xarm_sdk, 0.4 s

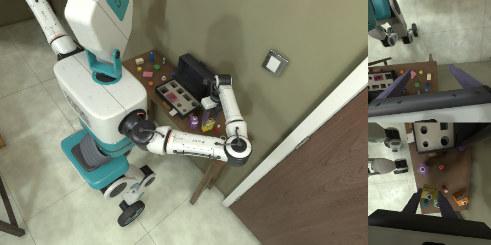R 410 -281 123, -1 -5 -100, 95 -31 0, 51. L 341 389 262, 0 0 -100, 0 100 0, 128. Base. Camera -204 -559 980, 48 33 -81, 71 -69 14
right.set_servo_cartesian([409.9, -280.8, 123.0, 179.8, 2.8, 71.8])
right.set_gripper_position(338)
left.set_servo_cartesian([341.1, 389.1, 261.9, 180.0, 0.1, -179.9])
left.set_gripper_position(850)
base.move(0.0, 0.0, 0.0)

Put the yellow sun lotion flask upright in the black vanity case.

right.set_servo_cartesian([434.4, -220.9, 159.6, 180.1, 2.8, 96.4])
right.set_gripper_position(272)
left.set_servo_cartesian([341.2, 389.3, 261.8, 180.0, 0.1, -179.9])
